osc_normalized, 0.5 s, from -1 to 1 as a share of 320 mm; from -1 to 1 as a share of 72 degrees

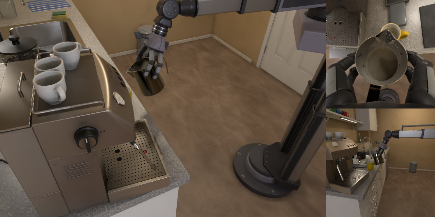R 726 593 177, 21 42 -88, 67 -72 -18, 87, tips 19 -50 146, 18 53 147, -18 55 147, -18 -52 147. Camera 397 1386 708, 23 -73 -65, -95 -32 2

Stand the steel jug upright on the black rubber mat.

[0.126, -0.049, 0.106, 0.061, -0.221, -0.043, -0.15, 0.000, 0.000, 0.000, 0.000, 0.000, 0.000, 0.000, 0.000, 0.000, 0.000, 0.000, 0.000]
